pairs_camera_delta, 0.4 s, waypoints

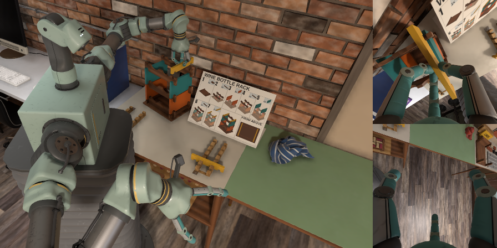R 28 216 715, 55 42 72, 61 40 -69, 142, tips 0 -82 147, 71 41 147, -71 41 147. L -25 -321 1436, 4 68 73, 76 45 -46, 6, tips 0 16 145, 5 -6 142, -6 -6 142. Base. Camera 1020, 6 -76 -64

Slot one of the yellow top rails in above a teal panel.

R: position x=+0 y=+0 z=+0 rotation rx=+0.0 ry=+0.0 rz=+0.0 | L: position x=-3 y=+12 z=+18 rotation rx=+0.3 ry=+1.1 rz=+0.9 grip=-6 thumb thumb_x=+0 thumb_y=-16 thumb_z=-8 index index_x=-12 index_y=+10 index_z=-9 middle middle_x=+12 middle_y=+10 middle_z=-9 | base forward=+0 left=+0 turn_left=+0.0
